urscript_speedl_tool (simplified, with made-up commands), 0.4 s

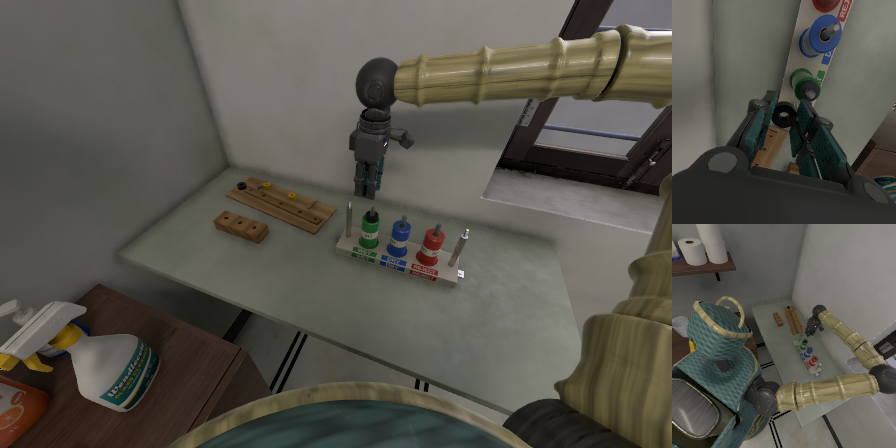R 79 381 538, 0 100 2, -42 1 -91, 28. Base. Head -13 44. Camera 1464, 0 69 72, 100 0 0

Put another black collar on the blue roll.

speedl(in_tool([0.208, 0.055, -0.016, 0.00, 0.00, -0.11]), a=5)
rq_move(197)
set_base([0.000, 0.000, 0.000])
set_head([0.00, 0.00])
